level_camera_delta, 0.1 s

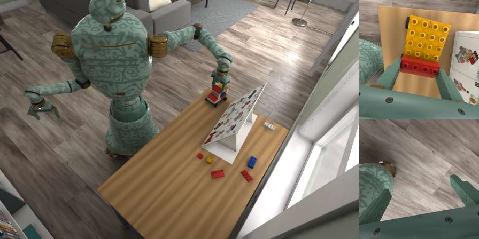R -780 1062 844, 0 100 -1, -99 0 -13, 110. L 295 882 983, 0 100 0, 68 0 -74, 63. Base. Camera 1741, 4 78 63, 100 -6 0

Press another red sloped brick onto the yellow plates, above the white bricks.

R501499500500500500500 L501509501500500500490 B500500500
